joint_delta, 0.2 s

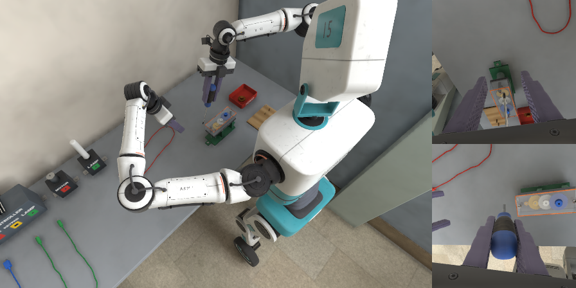R joints 122 6 -101 79 -50 74 80, 431 100 282, -2 30 -95, -20 -94 -29, 29. L joints 112 64 -96 100 -61 89 -50, 440 260 235, 0 -36 -93, 100 3 -1, 54. Torso joints 383. Base. Camera -110 484 1006, 42 -32 -85, -63 -78 -2

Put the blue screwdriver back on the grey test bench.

R413646535608470372376471 L480482530482577444496500 B500500500
